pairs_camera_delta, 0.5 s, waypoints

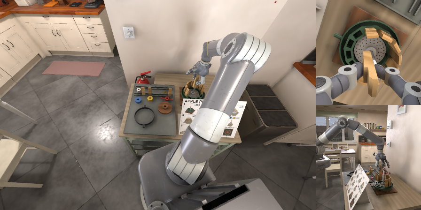R 304 -189 959, -2 51 86, -33 -81 48, 10, tips 0 -18 175, 30 99 175, 0 15 177, -30 95 176. Base. Camera 908, 0 -58 -81

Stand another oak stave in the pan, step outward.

position x=+54 y=+78 z=+47 rotation rx=-0.4 ry=-3.6 rz=-4.9 grip=-10 thumb thumb_x=+0 thumb_y=+17 thumb_z=-7 index index_x=+0 index_y=+0 index_z=+0 middle middle_x=+0 middle_y=-27 middle_z=-13 ring ring_x=+0 ring_y=+0 ring_z=+0 | base forward=+0 left=+0 turn_left=+0.0
